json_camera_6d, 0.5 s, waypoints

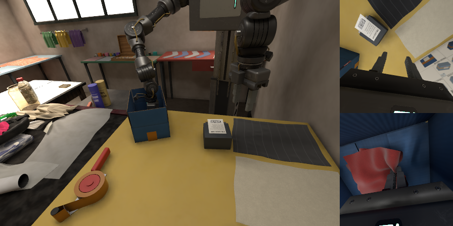R -113 32 963, -4 85 53, -14 -53 84, 5. L 237 -33 518, 9 84 54, 33 49 -81, 50. Base. Camera 1366, -8 -84 -54
{"right": {"position": [-0.113, 0.032, 0.963], "rotation": [-0.989, 0.038, -0.140, -0.139, -0.529, 0.837], "gripper": 0.005}, "left": {"position": [0.237, -0.033, 0.518], "rotation": [0.942, -0.245, 0.231, 0.326, 0.487, -0.810], "gripper": 0.050}, "base": [0.000, 0.000, 0.000]}

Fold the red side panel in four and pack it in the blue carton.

{"right": {"position": [-0.113, 0.022, 0.956], "rotation": [-0.990, 0.041, -0.138, -0.138, -0.528, 0.838], "gripper": 0.000}, "left": {"position": [0.236, -0.032, 0.518], "rotation": [0.942, -0.243, 0.232, 0.326, 0.487, -0.810], "gripper": 0.050}, "base": [0.000, 0.000, 0.001]}
